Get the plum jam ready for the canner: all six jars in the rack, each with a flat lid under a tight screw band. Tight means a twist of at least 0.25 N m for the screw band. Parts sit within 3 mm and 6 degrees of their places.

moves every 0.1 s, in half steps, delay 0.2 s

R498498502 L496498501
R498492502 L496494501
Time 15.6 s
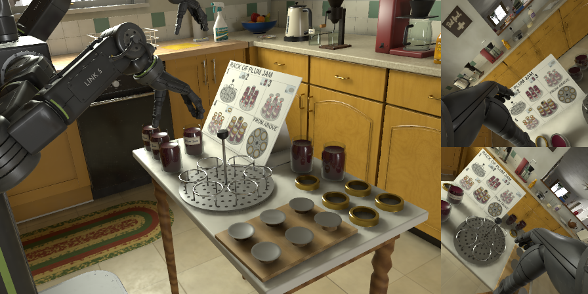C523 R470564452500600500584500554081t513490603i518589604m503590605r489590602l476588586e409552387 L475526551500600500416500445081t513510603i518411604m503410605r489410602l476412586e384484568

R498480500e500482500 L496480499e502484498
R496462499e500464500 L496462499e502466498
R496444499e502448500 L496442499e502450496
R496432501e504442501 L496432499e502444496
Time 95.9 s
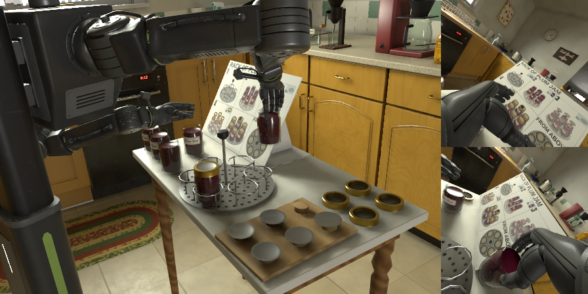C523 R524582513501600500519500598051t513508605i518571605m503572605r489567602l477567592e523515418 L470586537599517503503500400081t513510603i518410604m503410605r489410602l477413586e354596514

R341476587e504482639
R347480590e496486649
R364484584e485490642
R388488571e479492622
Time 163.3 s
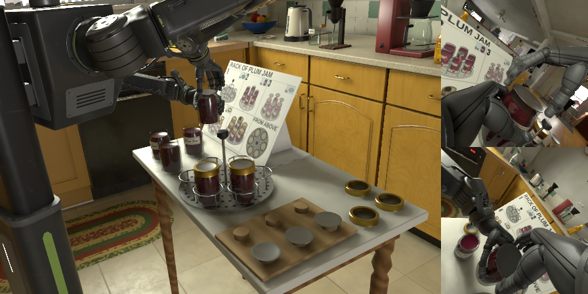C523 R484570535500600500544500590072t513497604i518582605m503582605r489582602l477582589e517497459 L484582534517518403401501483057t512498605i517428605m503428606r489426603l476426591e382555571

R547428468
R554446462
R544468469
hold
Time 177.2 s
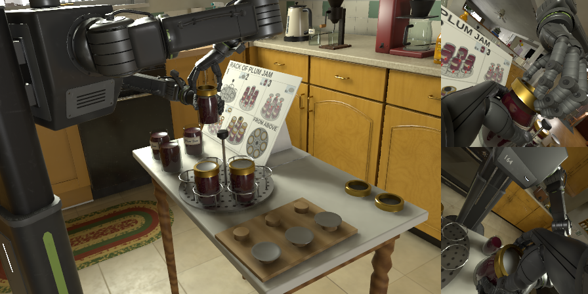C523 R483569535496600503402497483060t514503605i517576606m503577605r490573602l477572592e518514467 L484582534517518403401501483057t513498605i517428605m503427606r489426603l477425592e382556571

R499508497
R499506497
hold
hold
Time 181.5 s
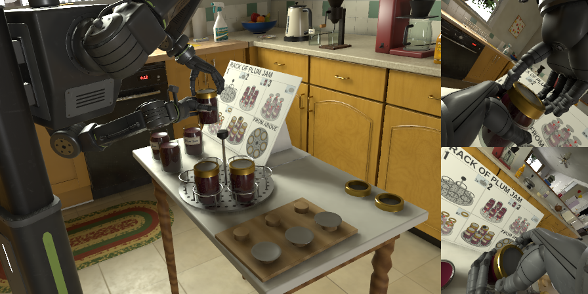C523 R483571537501600499598499519065t514500604i518577605m504578605r490575602l477575592e493481484 L485582537596518523523500403057t512498605i517428606m503427606r489425603l477425591e379596517

R492498494500368500500t499493500r500509500e602546398 L498498499500538500500
R492498494500366500500t499497500i499503500l500506497e604560388 L500498500500546500500
R494498493502364501500e594566386 L497496501500548500500
R495496491502364501500e576564392 L497496501500550500500
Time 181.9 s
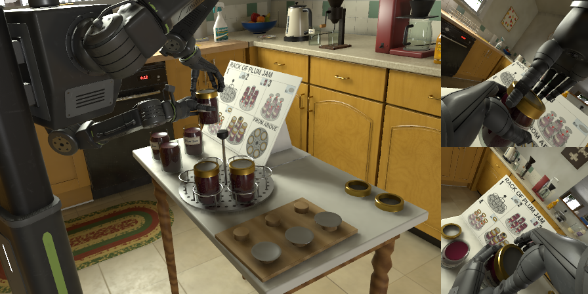C523 R482571537501600499569500573081t513491604i518587605m504586605r490585603l477584588e503483474 L485582536598518509509500400057t512498605i517428606m503427606r489425603l477425591e375595522

R498496490502364501500t500501500e558556408 L496496500500548500500
R499496493502372501500m499500500e535536437 L496496500501546498500
R501494498504380502500e531550455 L496496500500544500500
R502492501505384502500e534586467 L497498501500544500500
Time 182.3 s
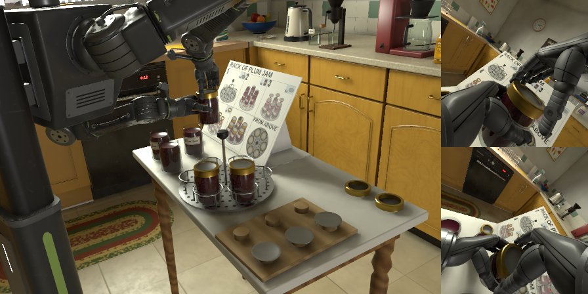C523 R482572535502600497504503600081t513492604i517586605m504586605r490586603l477585587e516492458 L486582536597518484484500401057t512498605i517428606m503427606r489425603l477425591e369592534

R502492501505378504500 L497498501500546500500
R503496497503372503500 L499498502500548500500
R502496495502366505500 L497498503500548500500
R502496496500364504500e493572560 L497496503500550500500
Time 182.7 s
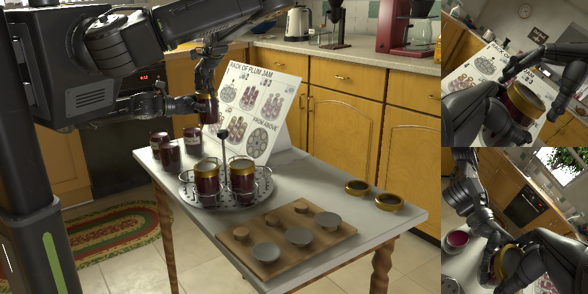C523 R482571535503600498444504583081t513492604i517586605m503586605r490586603l477585587e521502452 L486582535591518462461501408057t512498605i517428606m503427606r489425603l477425591e365586545

R499494497499362506500e479544583 L496496505502550501500
R499494497499372506500r500501500e470520594 L497496503502546501500
R498494499500392504500e466494588 L496498505500538500500
R498496499498422504500 L497496503500528500500
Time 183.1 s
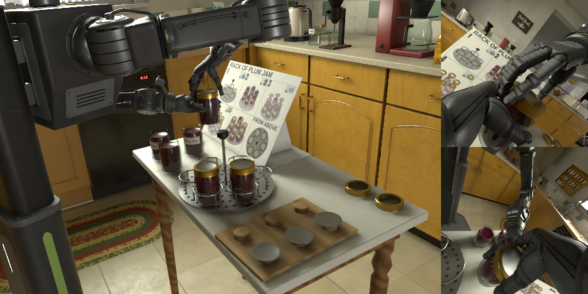C523 R483571535503600499403503526081t513492604i517586605m503586605r490586603l477585587e521515459 L486582534578518440439501421057t512498605i517428606m503427606r489425603l477425591e364577556

R499496497e479484543
R499496497500478500500
hold
L498498499
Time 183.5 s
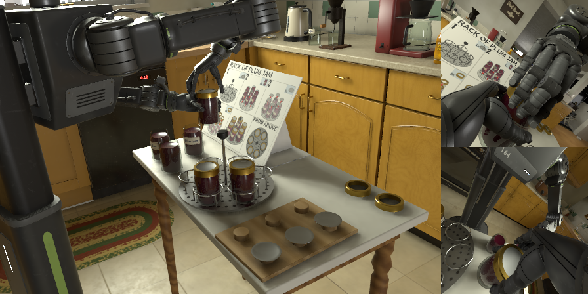C523 R483571535501600500401501485081t513492604i517586605m503586605r490587603l477585587e517514469 L485582535568517429428501431057t512498605i517428606m503427606r489425603l477425591e365569564

L498498499
hold
Rt500507500i500496500m500494500r500496500l500496502
R498498499500502500500
Rt500507500i500496500m500494500l500496502
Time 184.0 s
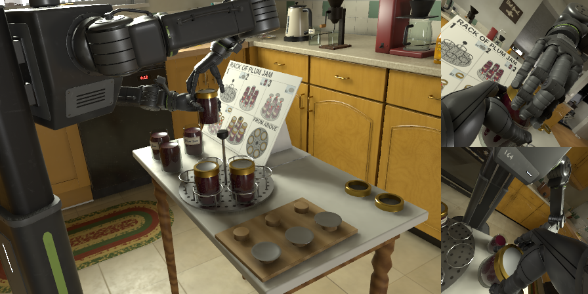C523 R483571535501600500401501483081t513493604i517586605m503586605r490587603l477585587e516513470 L485582535568518429427501431057t512498605i517428606m503427606r489425603l477425591e366568564

Rt500507500i500496500m500495500r500496500l500496502
Rt500507500i500495500m500494500l500496502
Rt500507500i500496500m500495500r500496500l500496502
Rt500501500i500496500m501500500r500496500l500496501
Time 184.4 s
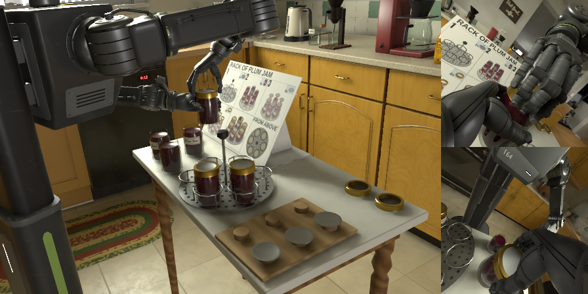C523 R483571535501600500401501484064t513502604i517580605m503579605r490581603l477579590e516513470 L485582535568518429427501431057t512498605i517428606m503427606r489425603l477425591e366568564

Rt500508500m500498500r500494500
Rt501524499i500490501m500494500r500494500
Rt502537494i500483500m500489500
Rt503540491i500480499m500487499r500496500
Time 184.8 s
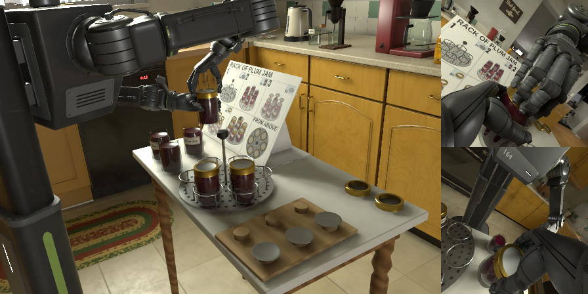C523 R483571535501600500401501484063t513503604i517577605m503578605r490576603l478572592e516513470 L485582535568518429427501431057t512498605i517428606m503427606r489425603l477425591e366568564

R497500497500510500500i499479499r500495500 L499498497500494500500
R496500498500528500500 L499498497500482500500
R496500498500556500500 L499498497500466500500
R495498498500584500500e521482442 L498498495500448500500e488578423
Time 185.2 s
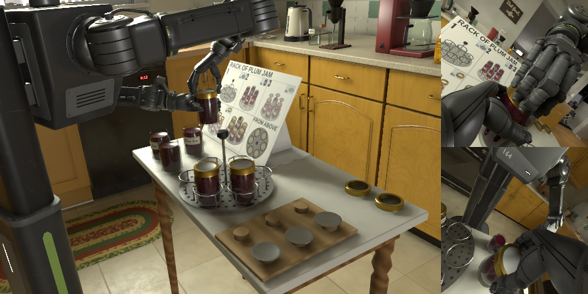C523 R484571535501600500401501486059t513506605i518577606m503578605r489574603l478571593e516513470 L485582535569518429428501430057t512498605i517428606m503427606r489425603l477425591e365569564

R495498496500606500500 L498496495502434501500
R493498497502618501500e517452427 L496496494500424500500
R495498498504624502500t500538491m501487499e508436433 L495496496500420500500
R494498499504626502500 L495496496498418499500e535582356
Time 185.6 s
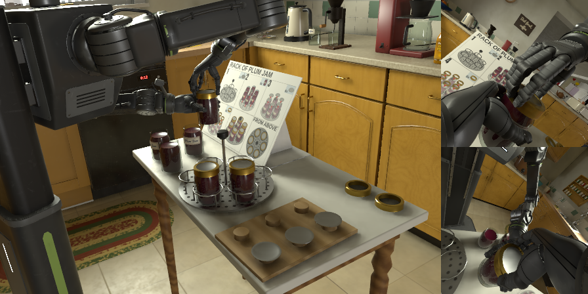C523 R483571535502600498404503529059t514506605i518577606m503578605r489574603l478572593e519511463 L485582535584518449448501414057t512497605i517428606m503427606r488425603l476425592e363578555

R494498499504610502500e480410476 L495496498498428499500
R493498501503580503500 L495496498498446499500
R493498501503552503500 L495496498500464500500
R496498500503534503500 L496496498500476500500
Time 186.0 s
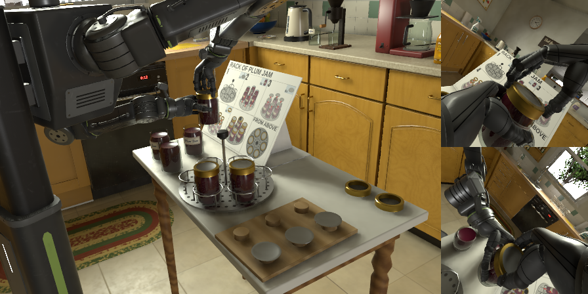C523 R483571535503600498440503580059t514506605i518577606m503578605r489574603l478572593e519498454 L486582536597518486485501401057t512497605i517428606m502427606r488425603l476425592e367591534

R496498500502528501500 L496496498500480500500
R496498500502526501500 L497496497500482500500m502513498l500507502
R496498498500526500500e471456520 L497496497500484500500
R498498499500526500500t500538491r501495499e474462519 L497496497498484499500
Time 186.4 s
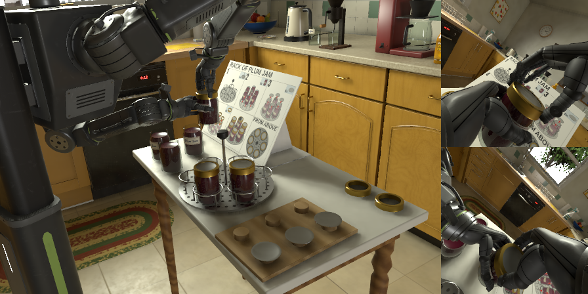C523 R483571535501600499458501591059t514506605i518577606m503578605r489574603l478572592e516490455 L485582537598518500499501400057t512497605i517428606m502427606r488425603l477425591e371595526

R498498499500524500500e480472515 L497496497498484499500
R496500498500524500500 L497498497498484499500
R496500498502524501500 L497496497500484500500
R496500500502524501500e508512497 L496496498500484500500
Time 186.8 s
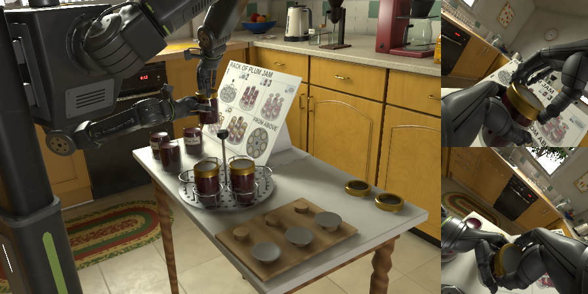C523 R482571535501600499470502596059t513506605i518577606m503578605r490574602l477573592e512483458 L485582537598518508508500400057t512497605i517428606m504427606r489425603l476425592e373596522

R497498501502522501500 L496496498500486500500
R497500501501522498500e521532492 L496496498500486500500l500506501
R499498502501522498500 L497496497501486498500
R497500501501522498500e524538491 L497496497498486499500
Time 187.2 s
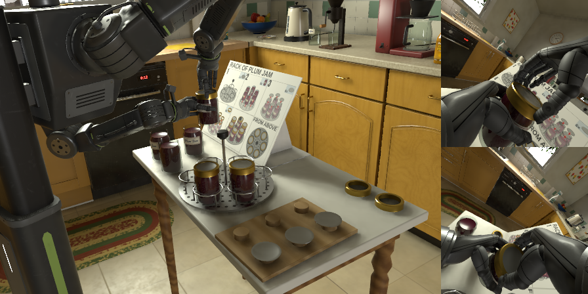C523 R482571535500600499482501598059t513506605i518577606m503578605r490574602l477573592e512483458 L485582537597518516516501401057t512497605i517428606m504427606r489425603l476425592e376596518

R498500499502520501500
R498500499502518501500 L497496497500494500500
R499498502502516501500e512524497 L496496498500496500500l501507502
R497500501501516498500
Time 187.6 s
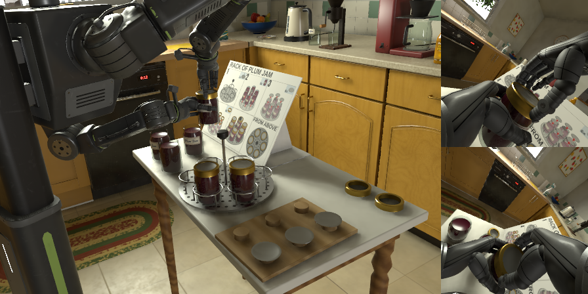C523 R482571535500600499494501600059t513506605i518577606m503578605r490574602l477573592e515488456 L485582537596518522522500402057t512497605i517428606m504427606r489425603l476425591e378596515

R497500501501516498500
R497500501501516498500
R498500499502516501500
R498498499502516501500
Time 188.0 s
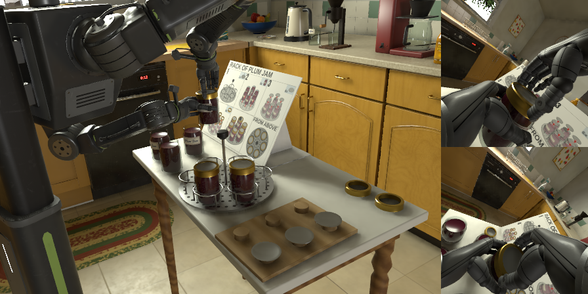C523 R482571536501600499502501600059t513506605i518577606m503578605r490574602l477573592e516491456 L485582537596518523523500403057t512497605i517428606m504427606r489425603l476425592e378596514

R500498500502516501500
R499498502501514498500
R497500501501514498500
R497500501501514498500
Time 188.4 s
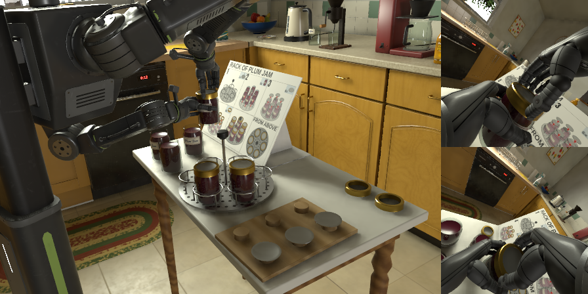C523 R482571536500600499511501599059t513506605i518577606m503578605r490574602l477573592e516492457 L485582537596518523523501403057t512497605i517428606m504427606r489425603l477425592e378596514

R497500501500520500500
R498500499500528500500
R497500501503538499500
R497500501503542499500
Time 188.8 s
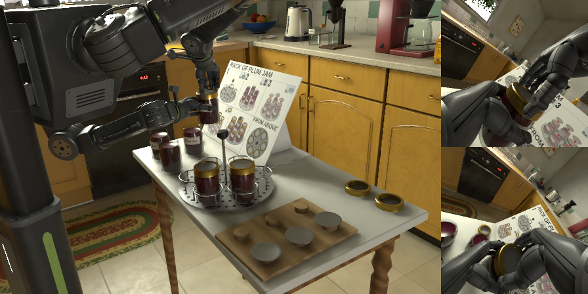C523 R482571536500600499519501598059t513506605i518577606m503578605r490574602l477573592e516492458 L485582537596518523523500403057t512497605i517428606m504427606r489425603l476425592e378596514

R499500502501546498500t501538490r501494500e488500532
R499500502501546498500
R500500500501542498500
R496498498500498500500 L496498498500500500500
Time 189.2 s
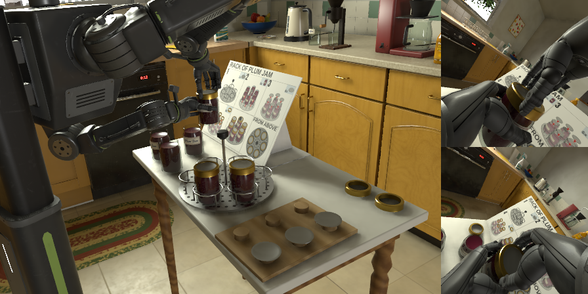C523 R482571536500600499540501592059t510505604i519576606m504578605r490575602l477573592e515493461 L486582537596518523523500403057t512498605i517428606m504427606r489425603l477425592e378596514

Rt508539491i497481499
R499498497t510539491
hold
Lt502459495m500513498l501506501
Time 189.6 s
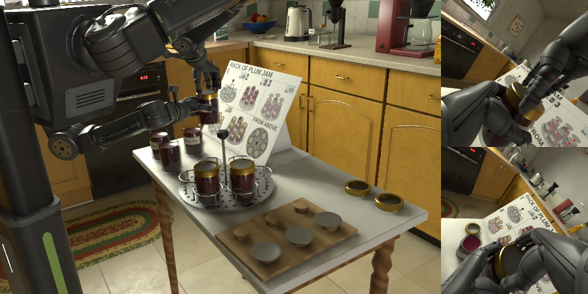C523 R482571536500600499543501590059t509505604i518576606m504578605r490575602l477573592e515493463 L486582537596518522522501403057t512498605i517428606m504427606r489425603l477425592e378597514

hold
R497498501500510500500t507539490
R498498499500522500500
R498498499501532498500 L498496499
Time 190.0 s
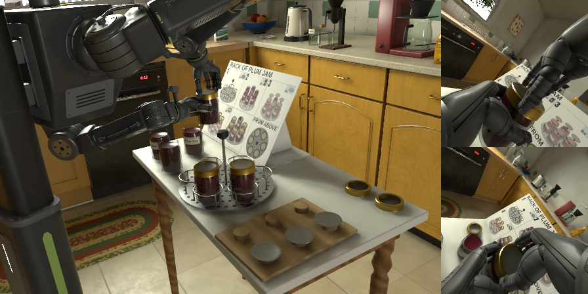C523 R482571536500600499541501591059t511505604i518576606m504578605r490574602l477573592e515494462 L485582537596518522522501403057t512497605i517428606m503427606r489425603l477425591e378597514

R497498501501538498500t509539490e486496531
R497500501501540498500
R496498498500494500500 L496498498500500500500
Rt514539490i497481498r500493500 L496498498t503459495r501507500l500507502
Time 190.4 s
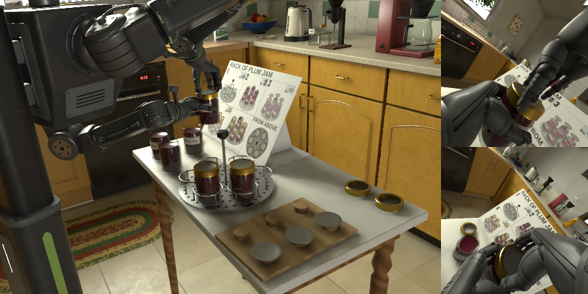C523 R482571536500600499554501584059t508505604i519576606m504578605r490575602l477573592e514494464 L486582537596518521522501402057t512497605i518428606m503427606r489425603l477425591e378596515

hold
R499498497 L499496497500496500500
hold
Rt511539490i497480499m499486498 L497498501t501473499i500515499m500509499r501504500l500504501
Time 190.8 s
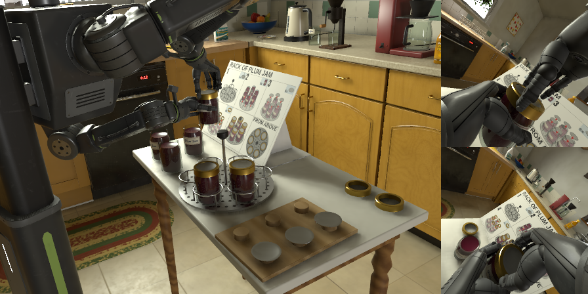C523 R482571536500600499549501587059t512506604i518576606m504578605r490575602l477573592e514494464 L486582536596518520520500402057t512497605i517428606m503427606r489425603l476425592e377596515

Lt500494501i500504500m500502500r500501500l500501500
Lt500501500i500499500m500499500r500499500l500499500
Lt500501500i500499500m500499500r500498500l500499500
Lt501500501i500499501m500498500r500498500l500499500
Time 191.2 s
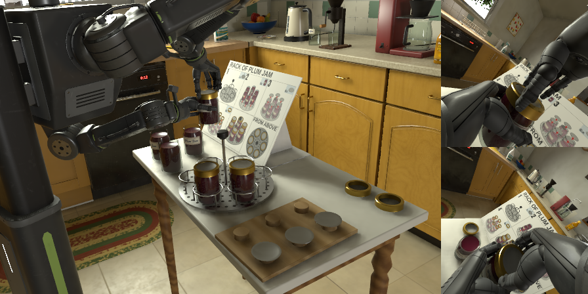C523 R482571536500600499548501588059t514506604i517576605m503578605r490574602l477573592e515494464 L486582537596518520521500402060t512500605i517427606m503427607r489425603l476424591e378596515

Rt500538491i499478499m501488499 Lt501500501i500499501m500497500r500497500l500499500
Rt497538491r501498500 Lt501505499i500492500m500491499r500492500l501496498
Lt501505499i500490499m500485499r500491500l500491495
Rt496537491i500478499m502488499r501497500 L499500497500500500500t502506498i500490497m500488499r500491499l500490495
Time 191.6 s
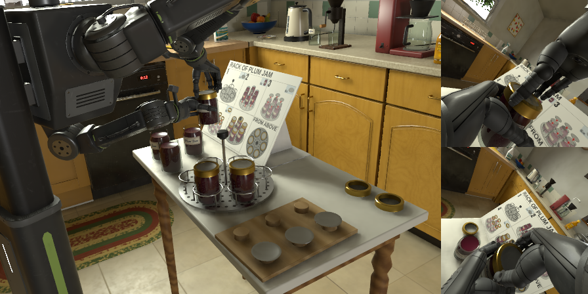C523 R482572536500600499549501587058t522507604i515577605m501577605r490572602l477573592e515494464 L486582537596518521522500402070t511505605i517421606m503424607r489422603l476422591e378596515

Rt495537491r501496500 Lt501504499i500492497r500494499l500490495
Ll500495497
Rt496538491i501478499 Ll500499499
Rt496538491r502495500 L498498499
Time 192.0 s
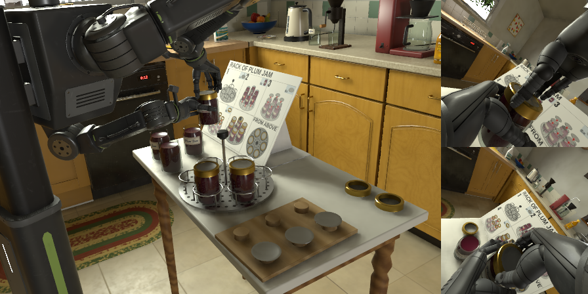C523 R482572536500600499550501587058t518506605i516577605m502577605r489572602l477573592e515494464 L486582537596518521522500402081t513511603i517410604m503411605r489411602l477412586e378596515

hold
Ll499498499
hold
L486498496i501498499
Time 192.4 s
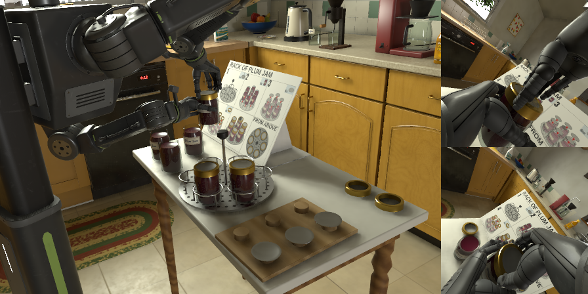C523 R482572536500600499550501587059t514506605i517577606m502578605r490574603l477573592e515494464 L486582537596518521522500402081t513511603i517410604m503410605r489410602l477414587e378596514

Rt499538490m502487498r501495500 L452498490
R504498491 L412500485
R524506469499506502500 L368502488500506500500i500499500e368500516
R552514442498514504500 L341506500501512498500i500499500e329482541
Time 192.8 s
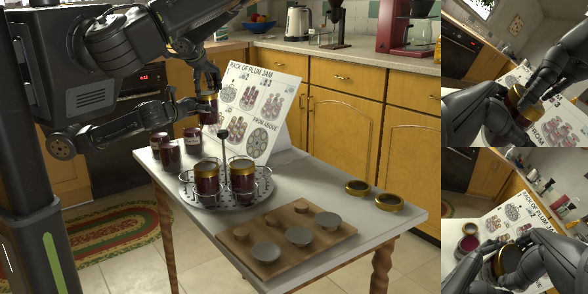C523 R482572536499600499550501587059t513506605i517577606m503578605r490574603l477573592e515494464 L482582536596519521522500402081t513511603i518411604m503410605r489410602l476412586e376597514

R580524413496524509500e542536394 L328516527501524498500e296448581
R600532393497534512500e549562360 L332530553501534498500i500501500e283408610
R610538378495540515500e543580338 L342548575499544497500e284374604
R610540374495544515500e526582332 L359564582499548497500e307374551
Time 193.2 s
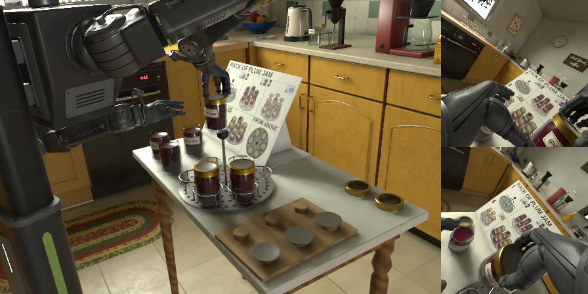C523 R490574528497600499556503583059t512506604i518577606m504578605r490574603l477573592e518496456 L459584537597518514514500401081t513511603i518411604m503410605r489410602l476412586e353595519

R602538379495542515500e510578338 L383576577499548497500e354422440
R591536383496538514500 L400588568500544500500e421486336
R583536392497534512500t503538491i498479499m500486499 L409610558500536504500i500496499e495538279
R575540400498528510500e475554382 L411632548500528504500e546554302
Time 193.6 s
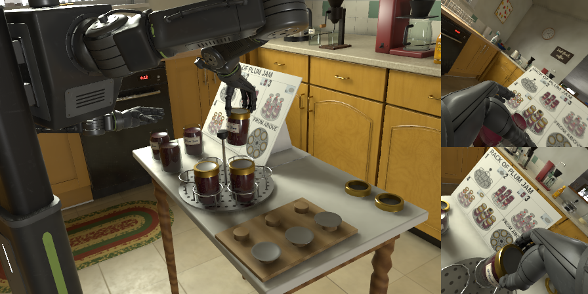C523 R507581510487599499572510569059t511506604i518577606m504578605r490575603l477573592e524508431 L439593548598516490490500401081t513511603i518415605m503410605r489410602l476412586e322578528

R556546422499520506500 L432626531498518504500e560546369
R535550450 L464596513e552532436
R518540475499506502500 L492556503
R505524489
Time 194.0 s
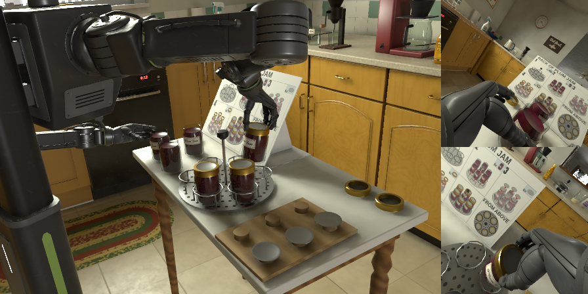C523 R518588495482598500580515557059t512506604i517577606m503578605r490575603l477573592e521517412 L428611555595518475474500403081t513511603i518412605m503410605r489410602l476412586e324584499

R500510496500502500500
hold
hold
hold
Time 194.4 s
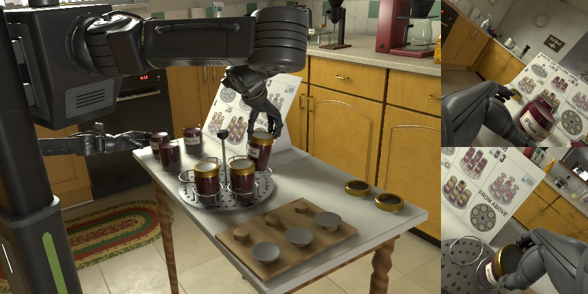C523 R520592493481598500581515556059t512506605i517577606m503578605r490575603l477573592e521520409 L428616555595517474473500404081t513511603i518412604m503410605r489410602l476412586e329587496

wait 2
R497494501
Rt504538491 L497498501
R499494502
hold
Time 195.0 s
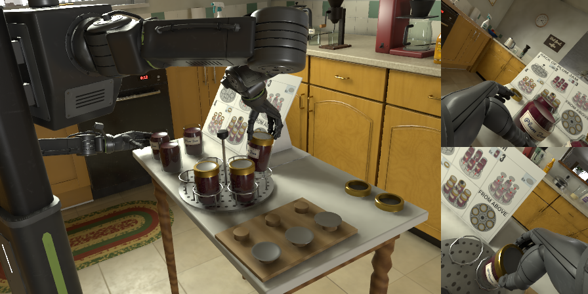C523 R520592493481598500582515556059t512506605i517577606m503578605r490575603l477573592e521520409 L428616555595517474474500404081t513511603i518412604m503410605r489410602l476412586e329587496

L497500501
R498494499
hold
Rt501538490r501495500
hold
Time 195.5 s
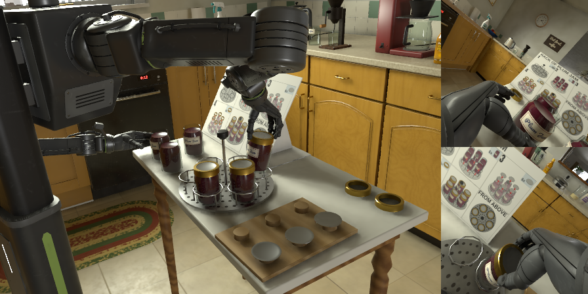C523 R520592493481598500582515556059t514506605i517577606m503578605r490574603l477573592e521520409 L428616555595517474474500404081t513511603i518412604m503410605r489410602l476412586e329587496

R496498498
R496502498498500499500
R497506497
R499508497t500538491i500479499
R499510497498500499500
R500508500
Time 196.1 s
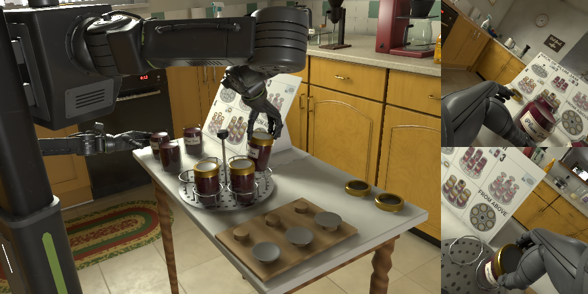C523 R520593493481598500582516556059t514506605i517577606m503578605r490574603l477573592e521520409 L428616555595517474474500404081t513511603i518412604m503410605r489410602l476412586e329587496

R504506500
R509502500
R505500498499500497500
R496500498500500491500
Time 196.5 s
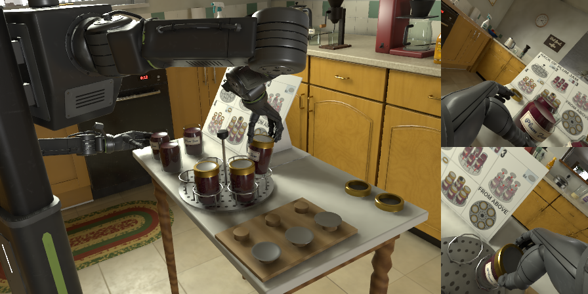C523 R520595493482598499582516556059t513506605i518577606m503578605r490574603l477573592e521520410 L428617555595517474474500404081t513511603i518412604m503410605r489410602l476412586e329587496

R487500499499500487500
R482500501499500482500
R480502500498500484500
R482504501500500485500
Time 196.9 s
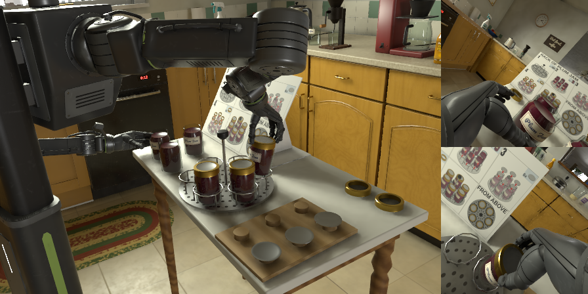C523 R521595493485599499582513556059t513506605i518577606m503578605r490574603l477573592e521521411 L428616555595517474474500404081t513511603i518412604m503410605r489410602l476412586e329587496

R482504501499500487500
R483504499501500487500t500538490
R485504500500500489500
R485506500501500492500
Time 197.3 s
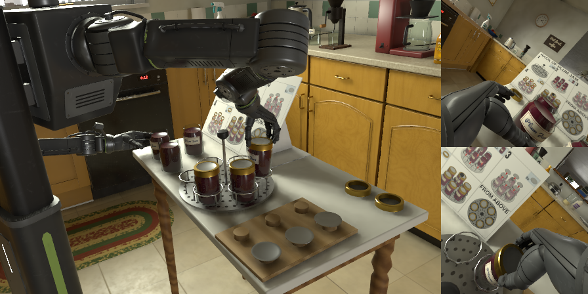C523 R518597493493600498583507556059t513506605i518577606m503578605r490574603l477573592e522522413 L428617555595517474474500404081t513511603i518412604m503410605r489410602l476412586e329587496

R489510500
R491512500
R494512499
R496512498
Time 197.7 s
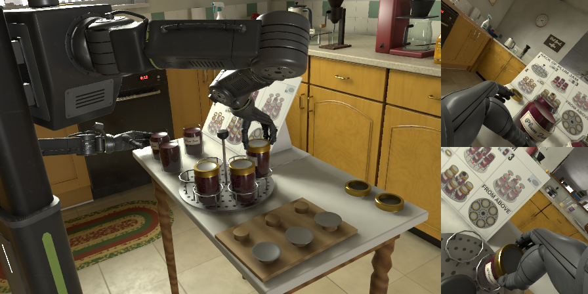C523 R517598493498600499583502556059t512506604i518577606m503578605r490574603l477573592e522523415 L428617555595517474474500404081t513511603i518412604m503410605r489410602l476412586e329587496

R498512499
R498512499
R498512499
R498512499
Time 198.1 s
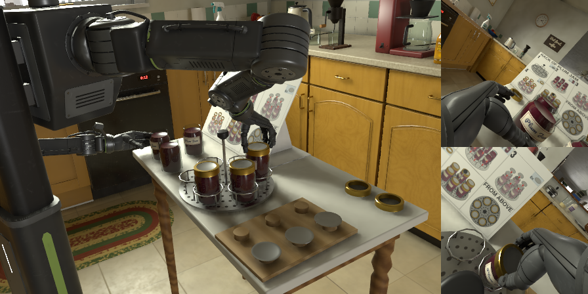C523 R516601493498600499583502555059t512506604i518577606m503578605r490574603l477573592e523524416 L428617555595517474474500404081t513511603i518412604m503410605r489410602l476412586e329587496

R498512499
R498508499
R498506499
hold
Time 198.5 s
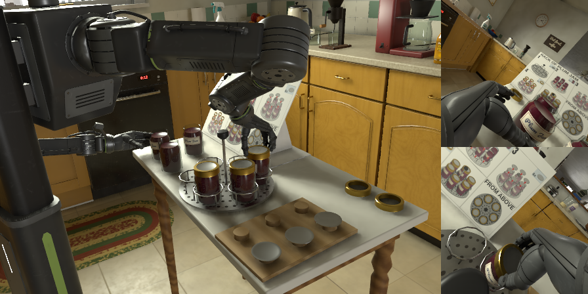C523 R516603493498600499583502555059t512506604i518577606m503578605r490574603l477573592e523525417 L428617555595517474474500404081t513511603i518412604m503410605r489410602l476412586e329587496

R498502499498500499500
hold
hold
hold
